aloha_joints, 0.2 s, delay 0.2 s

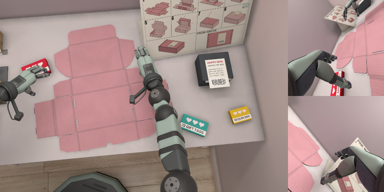R joints 94 20 52 59 -7 -1 -66, 735 -61 898, 42 31 -85, 71 48 52, 78, tips 13 -7 104, 18 82 106, 3 86 105, -10 86 102. L joints 124 -10 -42 114 -62 31 -26, 540 258 899, 24 -8 -97, -93 28 -25, 78, tips 13 7 104, 18 -82 106, 3 -86 105, -10 -86 102. Torso joints 684. Base. Camera 387 -186 1785, 25 8 -97, 32 -95 1
[2.168, -0.166, -0.728, 1.981, -1.077, 0.541, -0.456, 0.97, 0.013, 0.007, 0.104, 0.018, -0.082, 0.106, 0.003, -0.086, 0.105, -0.010, -0.086, 0.102, 1.645, 0.350, 0.910, 1.025, -0.131, -0.016, -1.151, 0.97, 0.013, -0.007, 0.104, 0.018, 0.082, 0.106, 0.003, 0.086, 0.105, -0.010, 0.086, 0.102, 0.684, 0.000, 0.000, 0.000]

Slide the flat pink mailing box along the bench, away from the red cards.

[2.073, -0.201, -0.676, 1.889, -1.013, 0.630, -0.390, 0.97, 0.013, 0.007, 0.104, 0.018, -0.086, 0.105, 0.003, -0.086, 0.105, -0.011, -0.086, 0.102, 1.496, 0.291, 0.925, 0.700, -0.276, -0.233, -1.177, 0.97, 0.013, -0.007, 0.104, 0.018, 0.086, 0.105, 0.003, 0.086, 0.105, -0.011, 0.086, 0.102, 0.686, 0.000, 0.000, 0.000]
